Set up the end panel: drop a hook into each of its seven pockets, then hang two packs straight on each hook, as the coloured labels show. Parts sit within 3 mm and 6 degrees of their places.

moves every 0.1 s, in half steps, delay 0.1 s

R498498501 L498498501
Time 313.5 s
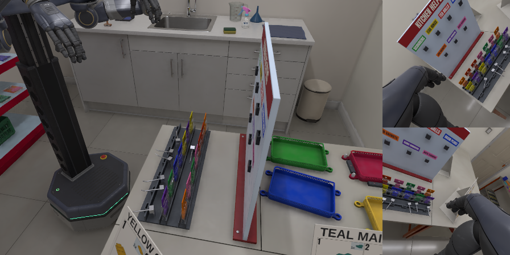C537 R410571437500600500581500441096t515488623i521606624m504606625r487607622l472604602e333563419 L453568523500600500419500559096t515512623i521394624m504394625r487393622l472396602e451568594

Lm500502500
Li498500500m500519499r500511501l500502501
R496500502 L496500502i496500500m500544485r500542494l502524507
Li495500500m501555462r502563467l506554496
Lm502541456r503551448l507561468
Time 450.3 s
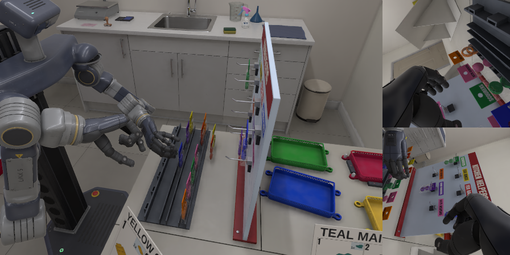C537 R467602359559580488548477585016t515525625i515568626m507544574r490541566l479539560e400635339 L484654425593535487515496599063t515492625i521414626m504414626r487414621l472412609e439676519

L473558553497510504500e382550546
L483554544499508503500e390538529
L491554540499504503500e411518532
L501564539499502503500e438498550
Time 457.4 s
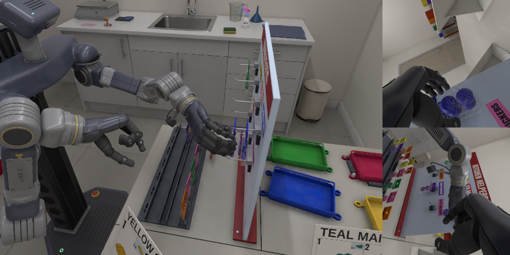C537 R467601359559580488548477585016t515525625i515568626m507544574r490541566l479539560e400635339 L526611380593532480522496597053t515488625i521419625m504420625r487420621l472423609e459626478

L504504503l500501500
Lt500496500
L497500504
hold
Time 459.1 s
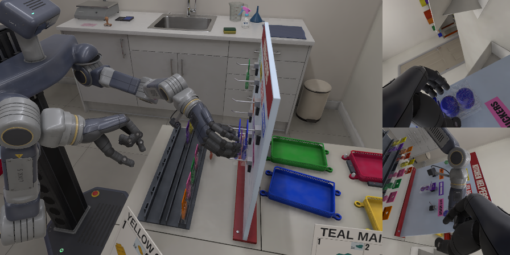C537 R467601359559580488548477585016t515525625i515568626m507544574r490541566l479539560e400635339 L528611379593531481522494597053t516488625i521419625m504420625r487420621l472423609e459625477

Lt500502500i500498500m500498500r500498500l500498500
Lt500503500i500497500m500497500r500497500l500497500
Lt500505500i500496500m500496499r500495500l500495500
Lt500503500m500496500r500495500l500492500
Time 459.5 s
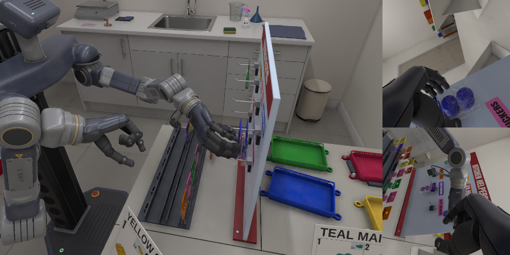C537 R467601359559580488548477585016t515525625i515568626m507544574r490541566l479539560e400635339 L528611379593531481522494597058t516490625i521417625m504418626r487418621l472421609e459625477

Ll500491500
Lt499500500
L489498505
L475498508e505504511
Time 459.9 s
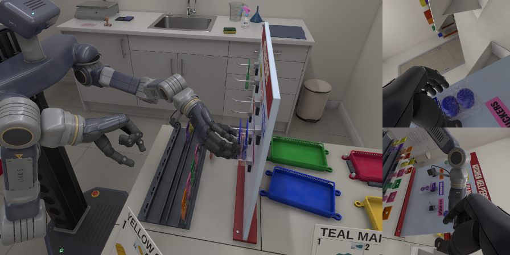C537 R467601359559580488548477585016t515525625i515568626m507544574r490541566l479539560e400635339 L528611379593531481522494597063t516492625i521414625m504414626r487414621l472412609e459625477

L457500512e508512521
L444500518
L441512533
L448532557501496502500
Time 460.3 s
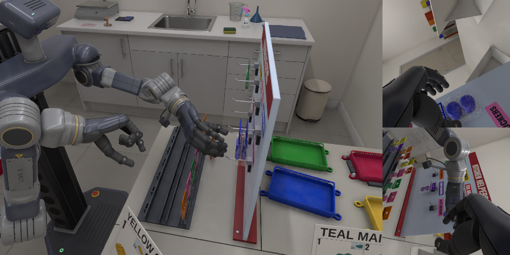C537 R467602359559580488548477585016t515525625i515568626m507544574r490541566l479539560e400635339 L520611381593531481522495597063t515492625i521414625m504414626r487414621l472411609e460628481

L457548576499494503500
L465554584499494503500
L468556585499494503500
L468556585499492503500
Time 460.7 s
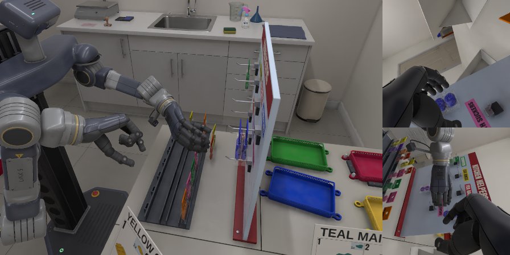C537 R467601359559580488548477585016t515525625i515568626m507544574r490541566l479539560e400635339 L510621395593532483519495598063t515492625i521414625m504414626r487414621l472411609e462641494

L468556585
L468556585499494503500
L469556586
L468556585501498502500
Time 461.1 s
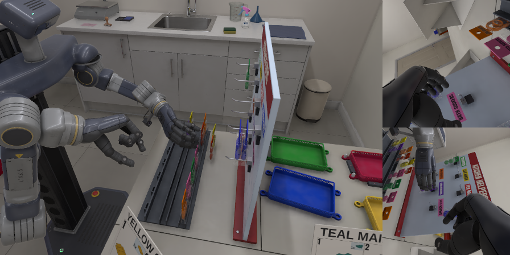C537 R467601359559580488548477585016t515525625i515568626m507544574r490541566l479539560e400635339 L502635416594533487515497599063t515492625i521414625m504414626r487414621l472411609e457656509

L469558586501498502500
L469558586e434560574
L469558586501502502500
L469558586500504504500
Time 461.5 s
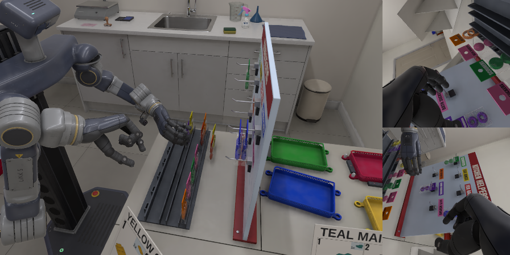C537 R467601359559580488548477585016t515525625i515568626m507544574r490541566l479539560e400635339 L495647434593533487514497599063t515492625i521414625m504414626r487414621l472411609e445670525

L469558586
L468558585499504503500
L470554581e369544533
L475546572501504502500e382530517
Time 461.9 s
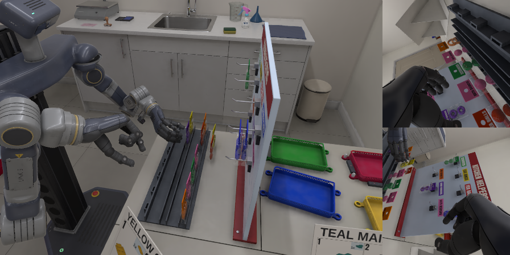C537 R467601359559580488548477585016t515525625i515568626m507544574r490541566l479539560e400635339 L488660452592535484517498598063t515492625i521414625m504414626r487414621l472411609e421682538

L481544565501504502500e401512521
L487548569501504502500e419486553
L492554575499502503500e428464577
L499558576500502504500e441450580
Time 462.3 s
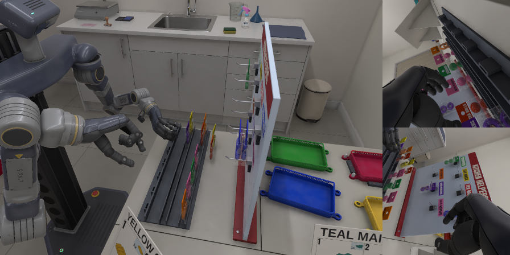C537 R467602359559580488548477585016t515525625i515568626m507544574r490541566l479539560e400635339 L484669467592535481520498598063t515492625i521414625m504414626r487414621l472411609e397685545

L507554570500500504500e467436583
L517542549e497444566
L523528524
L519512506
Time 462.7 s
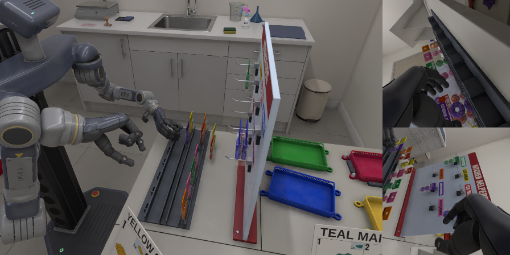C537 R467601360559580488548477585016t515525625i515568626m507544574r490541566l479539560e400635339 L487680479591537481521499598063t515492625i521414625m504414626r487414621l472411609e389673562

L507502501
hold
hold
L498500501
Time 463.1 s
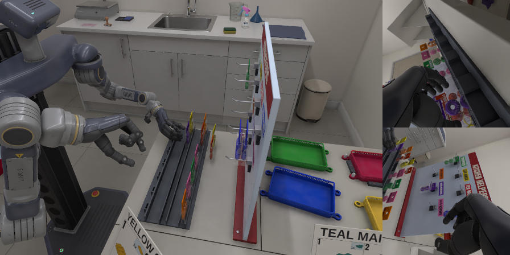C537 R467601359559580488548477585016t515525625i515568626m507544574r490541566l479539560e400635339 L489681479591537481521499598063t515492625i521414625m504414626r487414621l472411609e391672563

hold
L502500499
L507502497
L515506495
L520508495
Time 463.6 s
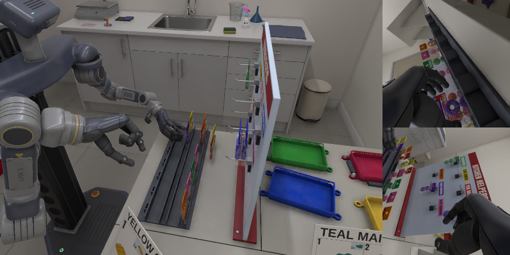C537 R467601360559580488548477585016t515525625i515568626m507544574r490541566l479539560e400635339 L490681479591537481521499598063t515492625i521414625m504414626r487414621l472411609e392673562

L520508495498500501500
L516506497
L513504498
L507502501
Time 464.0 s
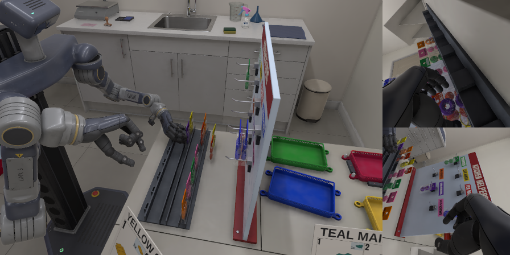C537 R467601360559580488548477585016t515525625i515568626m507544574r490541566l479539560e400635339 L494683478591538481521500598063t515492625i521414625m504414626r487414621l472411609e396674561

hold
hold
hold
hold
L499500498
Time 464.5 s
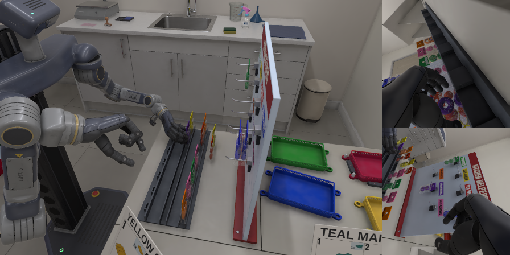C537 R467601360559580488548477585016t515525625i515568626m507544574r490541566l479539560e400635339 L495683478591538481520500598063t515492625i521414625m504414626r487414621l472411609e397674561

hold
L497498499
hold
hold
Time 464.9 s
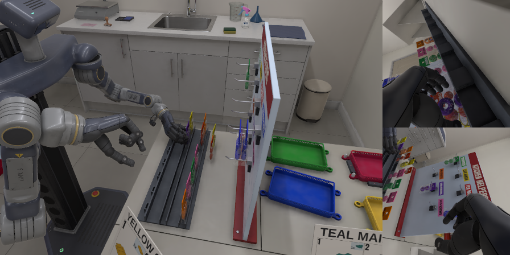C537 R467601360559580488548477585016t515525625i515568626m507544574r490541566l479539560e400635339 L495683477591538481520500598063t515492625i521414625m504414626r487414621l472411609e398674561

hold
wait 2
Lt500496500i500505500m500505500r500505500l500506500
hold
hold
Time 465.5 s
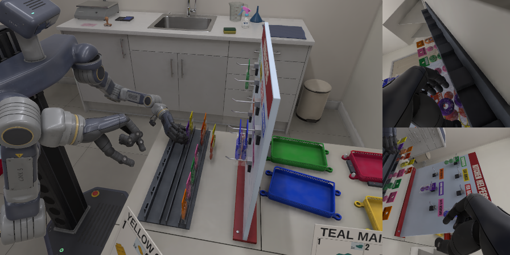C537 R467601360559580488548477585016t515525625i515568626m507544574r490541566l479539560e400635339 L495683477591538481520500598061t515491625i521415625m504415626r487415621l472413609e397674561

Lt500500499i500501500m500501500
Lt500496500i500503500m500502500r500504500l500503500
Lt500494500i500504500r500505500l500505500
L498496501t500493500i500504500m500503500r500506500l500505500
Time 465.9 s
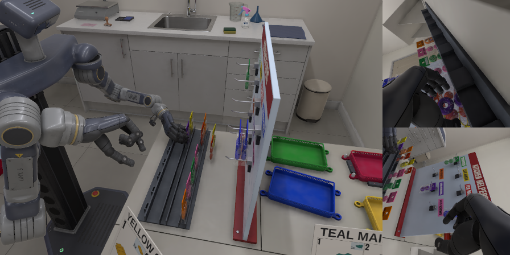C537 R467601360559580488548477585016t515525625i515568626m507544574r490541566l479539560e400635339 L495683477591538481520500598055t515489624i521419625m504419626r487419621l472418609e397674561

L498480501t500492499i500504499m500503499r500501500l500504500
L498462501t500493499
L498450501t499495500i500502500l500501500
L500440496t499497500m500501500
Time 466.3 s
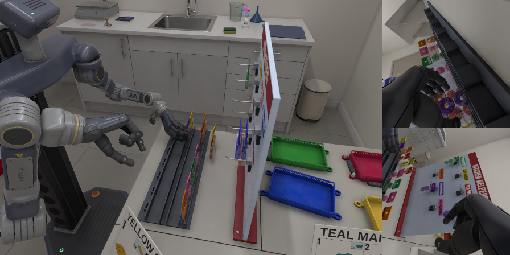C537 R467601360559580488548477585016t515525625i515568626m507544574r490541566l479539560e400635339 L495681477591538481520500598052t516488625i521421625m504421625r487422622l472423609e399673561

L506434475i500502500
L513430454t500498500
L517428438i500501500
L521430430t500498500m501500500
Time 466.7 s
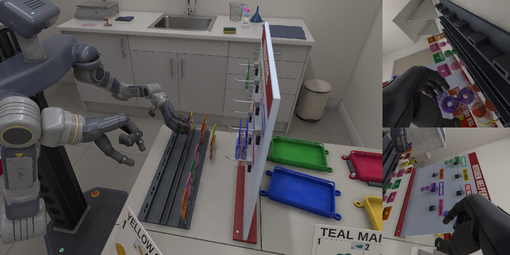C537 R467601360559580488548477585016t515525625i515568626m507544574r490541566l479539560e400635339 L497666472591538481521500598053t515488625i521420625m504421625r487422622l472423609e410672560

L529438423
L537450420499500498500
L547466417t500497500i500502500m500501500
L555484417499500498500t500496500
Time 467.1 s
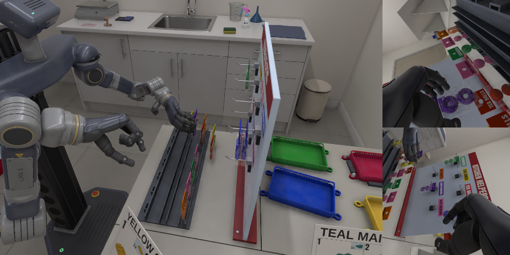C537 R467601359559580488548478585016t515525625i515568626m507544574r490541566l479539560e400635339 L504652456591538481520500598054t515489625i521420625m504420625r487422622l472423609e433667550

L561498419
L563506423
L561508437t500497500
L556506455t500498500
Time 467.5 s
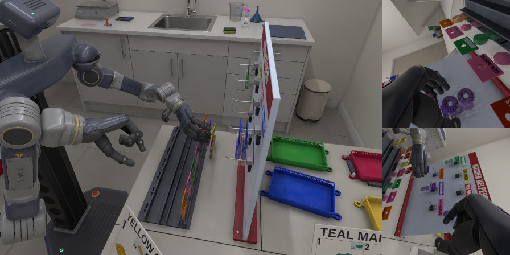C537 R467601359559580488548477585016t515525625i515568626m507544574r490541566l479539560e400635339 L517651438591538482520500598053t515488625i521420625m504420625r487422622l472423609e448661536

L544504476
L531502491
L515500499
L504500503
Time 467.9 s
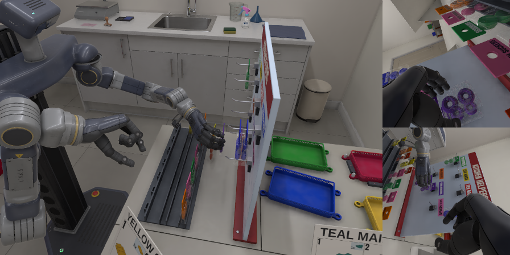C537 R467601359559580488548477585016t515525625i515568626m507544574r490541566l479539560e400635339 L527652431591538482520500598053t515489625i521420625m504421625r487422622l472423609e454656529

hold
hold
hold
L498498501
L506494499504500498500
